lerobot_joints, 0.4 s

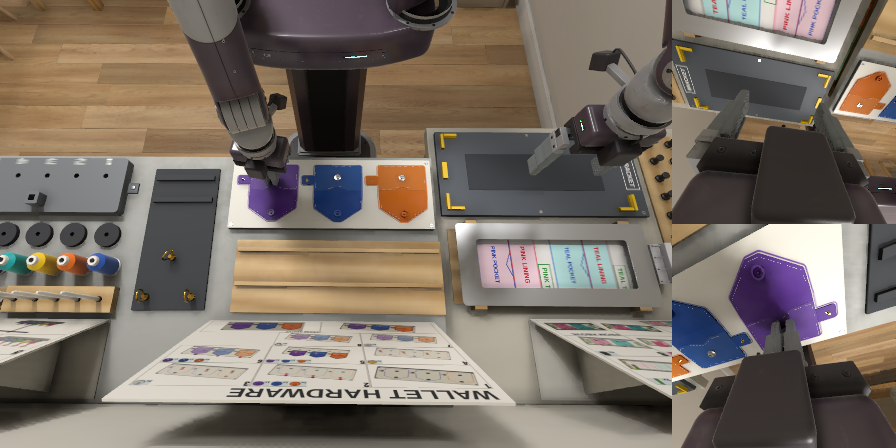R joints -18 19 38 113 2 10 26, 333 -98 36, 0 1 -100, -17 -98 0, 7. L joints 35 18 20 98 0 45 -35, 379 412 177, 0 0 -100, 0 -100 0, 94. Torso joints 750. Base. Camera 654 41 682, -32 -1 -95, -1 100 0
{"right_j1.pos": -18.1, "right_j2.pos": 19.2, "right_j3.pos": 37.8, "right_j4.pos": 112.9, "right_j5.pos": 2.1, "right_j6.pos": 10.1, "right_j7.pos": 26.2, "right_grip.pos": 8, "left_j1.pos": 35.0, "left_j2.pos": 17.6, "left_j3.pos": 19.9, "left_j4.pos": 97.7, "left_j5.pos": 0.0, "left_j6.pos": 44.8, "left_j7.pos": -35.1, "left_grip.pos": 100, "t1.pos": 749.8, "forward.pos": 0.0, "left.pos": 0.0, "turn_left.pos": 0.0}

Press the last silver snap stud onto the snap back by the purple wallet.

{"right_j1.pos": -18.2, "right_j2.pos": 20.1, "right_j3.pos": 38.2, "right_j4.pos": 112.3, "right_j5.pos": 2.2, "right_j6.pos": 9.3, "right_j7.pos": 26.1, "right_grip.pos": 0, "left_j1.pos": 35.0, "left_j2.pos": 17.6, "left_j3.pos": 19.8, "left_j4.pos": 97.7, "left_j5.pos": 0.0, "left_j6.pos": 44.9, "left_j7.pos": -35.0, "left_grip.pos": 100, "t1.pos": 749.8, "forward.pos": 0.1, "left.pos": 0.2, "turn_left.pos": 0.0}
